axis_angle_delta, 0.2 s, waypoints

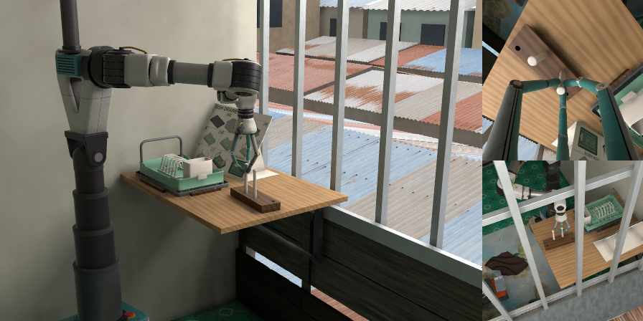R 516 -228 122, 0 0 -100, 0 100 0, 5, tips 0 -11 197, 5 4 197, -7 5 197. Base. Camera -1052 -1757 751, 69 68 -26, 70 -71 0

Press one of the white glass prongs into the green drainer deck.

position: 0.1 0.2 2.2; gripper: 3.4; thumb: 0.0 2.5 -1.1; index: -2.9 -1.8 -1.7; middle: 3.0 -1.9 -1.7
base: 0.0 0.0 0.0
